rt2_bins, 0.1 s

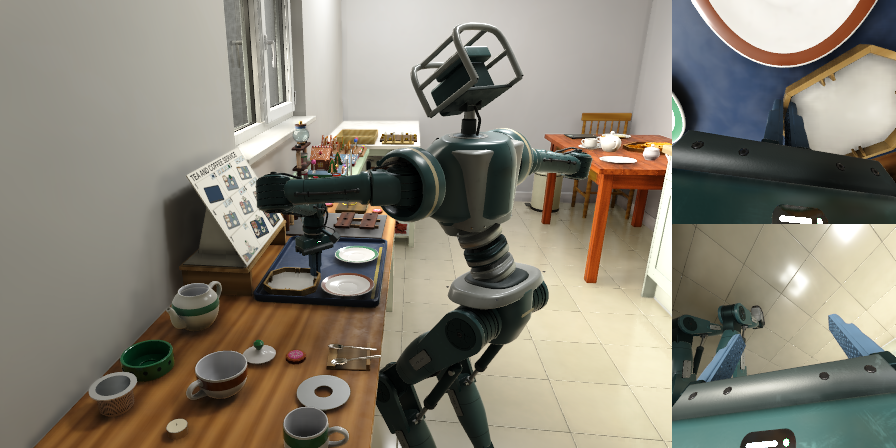R 240 -421 872, 0 0 -100, 0 -100 0, 110. L 394 233 768, 0 0 -100, 9 100 0, 5. Base. Camera -711 1124 1411, 71 -63 -33, -67 -74 -2

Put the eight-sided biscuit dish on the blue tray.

0 128 128 128 128 128 128 0 128 128 128 128 128 128 218 128 128 128
